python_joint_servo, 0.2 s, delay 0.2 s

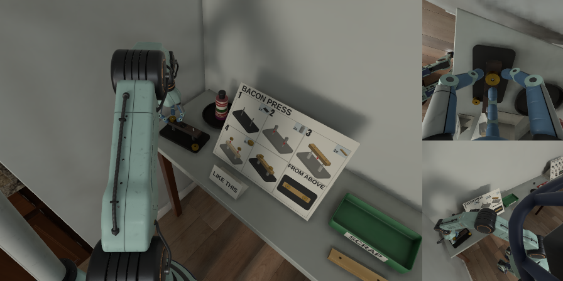R joints -27 47 71 -4 56 60, 542 281 85, 0 0 -100, 86 -51 0, 38, tips 0 -27 147, 23 14 147, -23 14 146. Torso joints 283. Base. Camera -71 -189 811, 59 29 -76, 43 -90 -1
arm.servo_j([-0.469, 0.823, 1.231, -0.075, 0.976, 1.045])
arm.gripper.move(0.038)
arm.move_thumb(0.000, -0.027, 0.147)
arm.move_index(0.023, 0.014, 0.147)
arm.move_middle(-0.023, 0.014, 0.146)
torso.move(0.283)
base.move(0.000, 0.000, 0.000)

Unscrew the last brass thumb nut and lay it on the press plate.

arm.servo_j([-0.469, 0.828, 1.232, -0.076, 0.968, 1.044])
arm.move_thumb(0.000, -0.028, 0.146)
arm.move_middle(-0.024, 0.014, 0.146)
